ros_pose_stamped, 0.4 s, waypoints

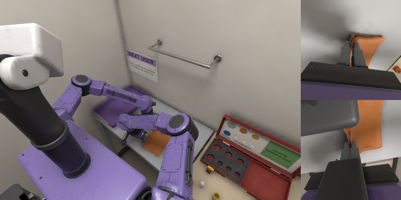R 397 101 843, 30 -25 -92, 4 -96 27, 5. L 491 104 843, 1 -26 -97, 3 -97 26, 11. Base. Camera 34 -278 1638, 56 48 -68, 60 -80 -7
right_pose: {position: {x: 0.3974, y: 0.1011, z: 0.8428}, orientation: {x: 0.980, y: 0.039, z: 0.147, w: 0.132}}
right_gripper: {position: 0.0051}
left_pose: {position: {x: 0.4905, y: 0.1044, z: 0.8427}, orientation: {x: 0.991, y: 0.018, z: 0.002, w: 0.130}}
left_gripper: {position: 0.0109}
base: {forward: 0.0000, left: 0.0000, turn_left: 0.000}

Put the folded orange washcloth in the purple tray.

right_pose: {position: {x: 0.3967, y: 0.1155, z: 0.8328}, orientation: {x: 0.980, y: 0.038, z: 0.148, w: 0.127}}
right_gripper: {position: 0.0362}
left_pose: {position: {x: 0.4898, y: 0.1188, z: 0.8327}, orientation: {x: 0.991, y: 0.018, z: 0.002, w: 0.130}}
left_gripper: {position: 0.0359}
base: {forward: 0.0002, left: 0.0000, turn_left: 0.000}
